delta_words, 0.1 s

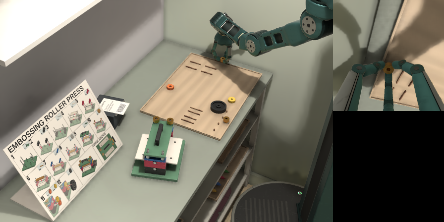R 283 1259 1867, 0 100 0, -62 0 -79, 20, tips 0 -18 152, 16 9 152, -16 9 152. Base. Camera 1303, 1 65 76, 100 -1 0

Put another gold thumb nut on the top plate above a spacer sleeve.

R up 14 tipaway 0 close 14t500506497i492496496m508496496 B500500500
